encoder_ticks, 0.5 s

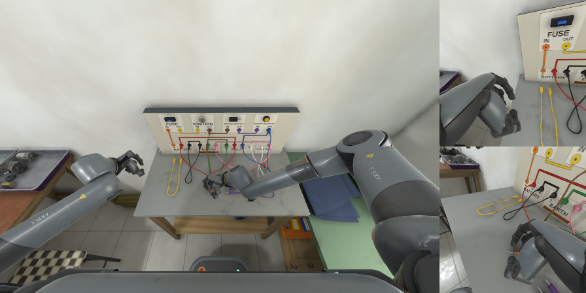R joints 70 42 -116 104 13 -20 111, 424 47 32, -33 26 -91, 84 52 -15, 11, tips 18 27 108, 26 65 109, 6 44 75, -13 40 66. L joints -20 70 -10 132 28 -56 91, 469 331 167, 13 -36 -92, -81 -57 11, 10, tips 17 -28 108, 26 -65 109, 6 -44 75, -13 -40 67. Torso joints 747. Base. Head 0 49. Camera 128 0 699, 66 0 -75, 0 -100 0
2849,2522,726,3230,2192,1825,3308,11,18,27,108,26,65,109,6,44,75,-13,40,66,1824,2842,1938,3548,2367,1405,3079,10,17,-28,108,26,-65,109,6,-44,75,-13,-40,67,747,0,0,2048,2049,2602

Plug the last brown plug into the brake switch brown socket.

2814,2501,745,3180,2186,1835,3307,5,18,33,106,26,61,107,6,44,73,-13,40,66,1824,2842,1937,3548,2367,1405,3079,10,17,-27,108,25,-65,109,6,-44,74,-13,-41,67,747,0,0,2048,2051,2603
